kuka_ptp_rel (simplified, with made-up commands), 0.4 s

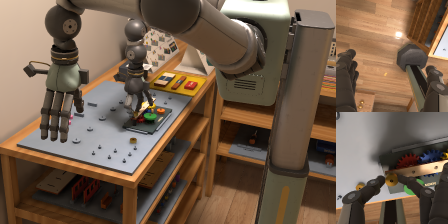R joints 99 38 -121 116 -65 -5 -90, 443 -193 83, 0 -1 -100, -26 -96 1, 21, tips 0 -22 145, 23 94 136, 0 17 147, -23 89 139. L joints 151 59 -142 114 -83 26 -137, 447 393 326, 0 0 -100, 0 -100 0, 126, tips 0 76 145, 23 -74 147, 0 -74 147, -23 -74 147. Torso joints 796. Base. Camera 48 1259 806, 16 -89 -43, -98 -21 6

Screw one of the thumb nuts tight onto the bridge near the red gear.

R: PTP_REL {A1 -3.51, A2 1.71, A3 4.49, A4 -0.68, A5 -2.90, A6 -0.69, A7 45.80}
R: GRIP(5.8)
L: PTP_REL {A1 -0.11, A2 -0.01, A3 -0.02, A4 -0.03, A5 0.09, A6 -0.06, A7 0.00}
